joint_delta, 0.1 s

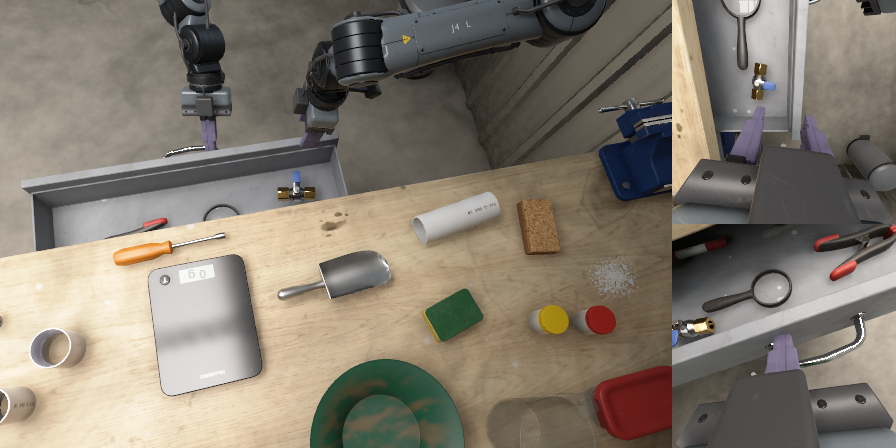R joints -18 49 -47 105 29 -31 45, 345 -293 87, 70 0 -71, 0 -100 0, 0. L joints 65 4 -94 87 -72 -23 78, 368 -95 208, 0 -17 -98, -100 0 0, 46. Torso joints 720. Base. Camera 812 -163 1030, -29 13 -95, 6 99 12

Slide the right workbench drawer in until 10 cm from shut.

R547482501477462483512501 L500501500500500500499500 B500500500
